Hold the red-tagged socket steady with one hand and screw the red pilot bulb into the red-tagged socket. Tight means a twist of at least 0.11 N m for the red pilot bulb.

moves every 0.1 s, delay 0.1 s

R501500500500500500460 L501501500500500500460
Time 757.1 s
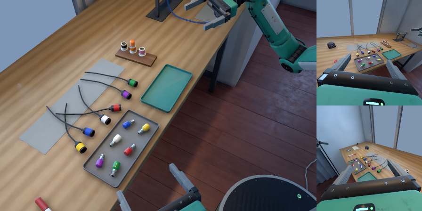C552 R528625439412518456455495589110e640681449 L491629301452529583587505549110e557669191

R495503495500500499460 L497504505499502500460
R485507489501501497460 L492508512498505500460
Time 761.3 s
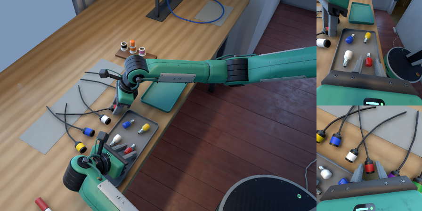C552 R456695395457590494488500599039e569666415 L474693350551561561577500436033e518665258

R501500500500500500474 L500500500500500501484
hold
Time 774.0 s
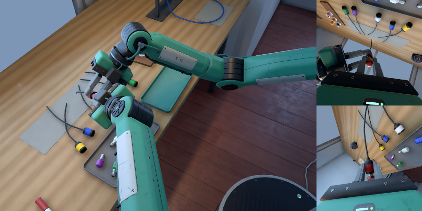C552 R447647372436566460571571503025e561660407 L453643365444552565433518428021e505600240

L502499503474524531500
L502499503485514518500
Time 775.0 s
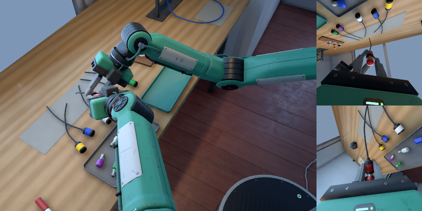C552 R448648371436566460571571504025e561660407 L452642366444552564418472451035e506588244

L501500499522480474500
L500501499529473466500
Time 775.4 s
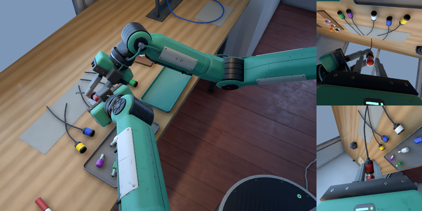C552 R448648371436566460571570504025e561660407 L453642366444552565435521427035e505597241

L500500499532471463500e499532495
L501500499531471464500
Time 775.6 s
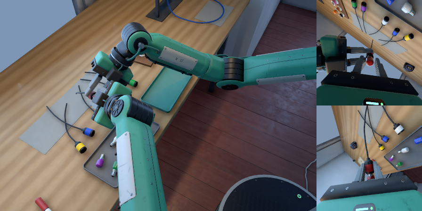C552 R448648371436566460571570504025e561660407 L452642365444552564462553424035e504605240

L501500500531471464500
L501500500532471463500
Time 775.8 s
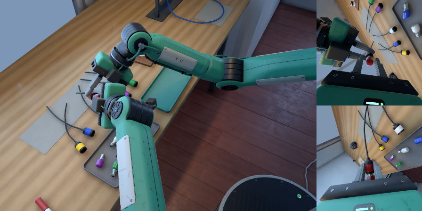C552 R448648371436566460571570504025e560660407 L452642365444552564494575434035e504611239

L501501500532471463500
L501500500531471464500
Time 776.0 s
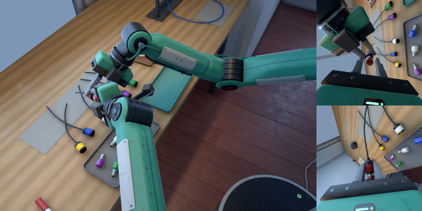C552 R448648371436566460571571504025e560660407 L452642365444552565529585456035e505619239

L501500500531471464500
L501500500532471464500
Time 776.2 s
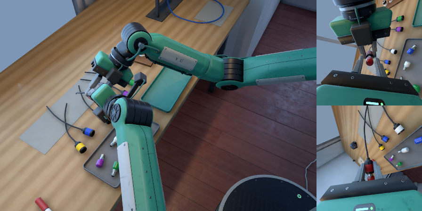C552 R448648371436566460571570504025e560660407 L453642365444552564557581484035e505626240

L500500499532471463500
L500500500532471463500e507529510
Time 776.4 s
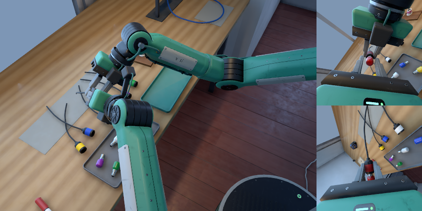C552 R448648371436566460571570504025e560660407 L453642365444552565577562516035e506633242

L500500500531471463500
L501500500531470463500
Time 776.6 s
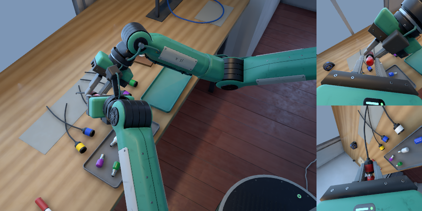C552 R448648371436566460571570504025e561660407 L452642365444552565583533545035e508639244

L501501500531470463500
L501500500532471464500
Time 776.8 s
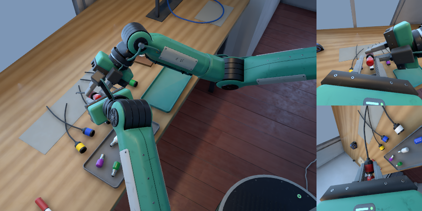C552 R448648371436566460571570504025e561660407 L453642366444552565575498566035e509646246

L501501499532471464500
L501501499531471464500
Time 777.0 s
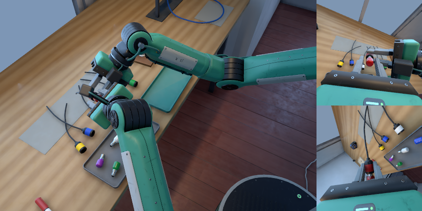C552 R448648371436566460571570504025e561660407 L453642366444552565555464575035e512653250

L500500500531470463500
L500501500531470463500
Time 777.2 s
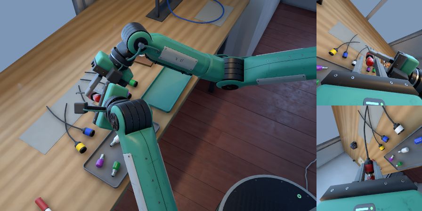C552 R448648371436566460571570504025e561660407 L453642365444552565525436572035e515659255

L501501500531471463500
L501501500531471464500
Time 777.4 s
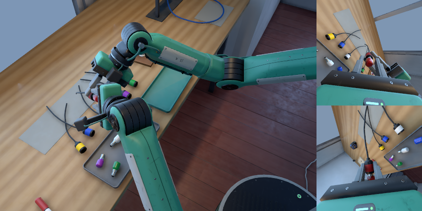C552 R448648372436566460571570504025e561660407 L452642366444552565490418557035e518665261

L501501500532470464500
L501501500532470463500e521518535
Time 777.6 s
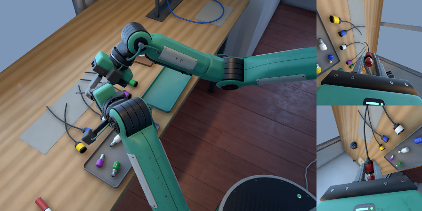C552 R448648371436566460571570504025e561660407 L453642366444552565451416524035e525673271

L501500500531471464500e514510524
L501500500522479474500
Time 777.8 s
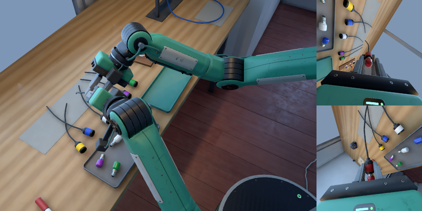C552 R448648372436566460571570504025e561660407 L453642366444552565432426500035e527675275

L501501499509491489500e502501505
L501500500502498498500
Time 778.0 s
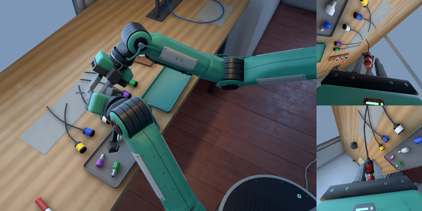C552 R448648371436566460571571504025e561660407 L453642366444552565423439482035e529677278

L500499500500500500483
L501500500
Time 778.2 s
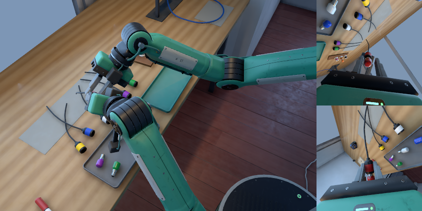C552 R448648371436566460571570504025e561660407 L453642366444552565422440481035e529677278

hold
hold
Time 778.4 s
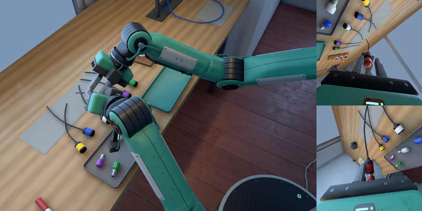C552 R448648372436566460571570504025e561660407 L453642366444552565422440481035e529676278

hold
hold
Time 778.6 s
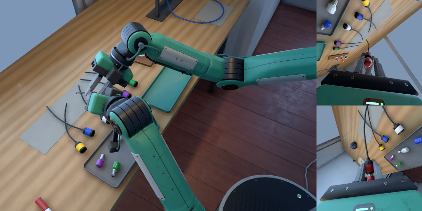C552 R447647372436566460571571504025e561660407 L453643366445552565422440482021e529676278

hold
hold
L500498500488512516500
